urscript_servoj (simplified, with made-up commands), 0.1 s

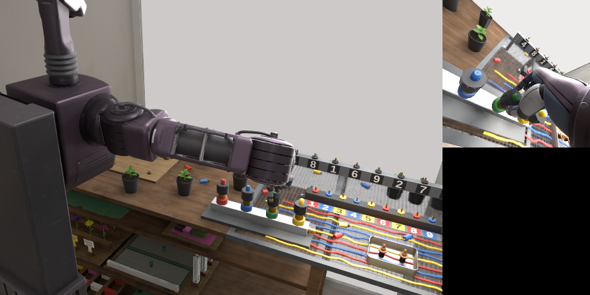R joints 98 82 -125 109 52 -35 48, 455 -362 119, 0 0 -100, 100 2 0, 19, tips 10 17 104, 12 61 105, 5 38 52, -9 36 47, -18 35 43. Torso joints 758. Base. Camera -483 -734 773, 77 46 -45, 53 -84 5
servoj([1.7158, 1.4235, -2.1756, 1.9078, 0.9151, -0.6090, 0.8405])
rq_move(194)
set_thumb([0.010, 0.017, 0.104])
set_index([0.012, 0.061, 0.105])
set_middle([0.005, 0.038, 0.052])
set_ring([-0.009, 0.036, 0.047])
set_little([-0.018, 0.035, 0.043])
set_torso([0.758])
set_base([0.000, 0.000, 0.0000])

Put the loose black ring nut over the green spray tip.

servoj([1.6387, 1.3606, -2.1025, 1.9892, 0.6727, -0.9263, 1.4248])
rq_move(239)
set_thumb([0.015, 0.031, 0.101])
set_index([0.014, 0.046, 0.102])
set_middle([0.005, 0.037, 0.053])
set_ring([-0.009, 0.035, 0.047])
set_little([-0.018, 0.035, 0.042])
set_base([0.000, 0.000, 0.0002])
